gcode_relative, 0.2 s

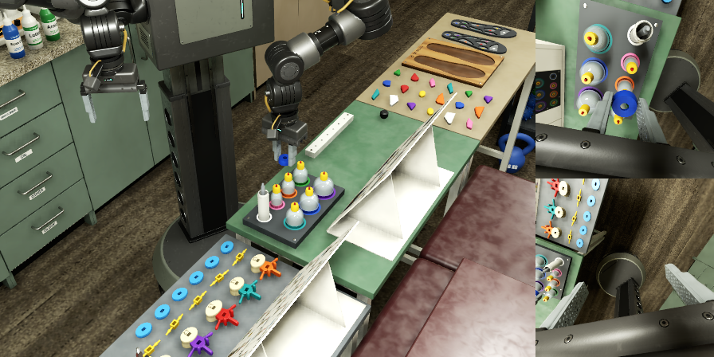R 364 -342 382, 0 0 -100, -42 -91 0, 110. L 435 45 163, 0 0 -100, -88 -48 0, 34. Base. Camera 1532 -535 1125, -69 33 -64, 45 89 -2

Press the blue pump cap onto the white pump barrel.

T2 G91 G1 X20.4 Y-42.7 Z10.4 A0.0 B0.0 C0.0 S22.8
